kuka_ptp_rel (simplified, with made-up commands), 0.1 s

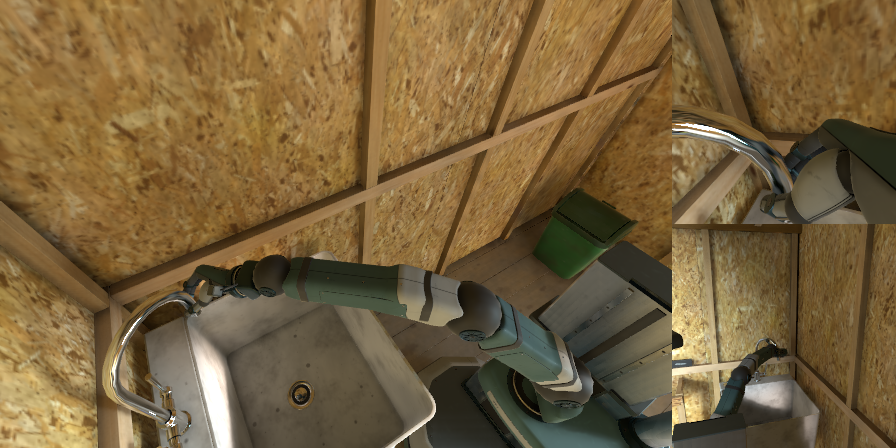R joints 40 41 52 26 65, 707 -491 1098, 80 5 -60, 6 -100 0, 15, tips 16 30 125, 21 59 126, 4 62 126. Torso joints 475. Camera 565 -47 1704, -30 -59 -74, -87 49 -3

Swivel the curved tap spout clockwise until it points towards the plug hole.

PTP_REL {A1 -0.27, A2 -3.53, A3 5.69, A4 -2.09, A5 -0.23}
GRIP(0.0)
SET_thumb({thumb_x 0.2, thumb_y 3.8, thumb_z -1.5})
SET_index({index_x 0.0, index_y -2.7, index_z -1.1})
SET_middle({middle_x 0.0, middle_y -2.0, middle_z -1.2})
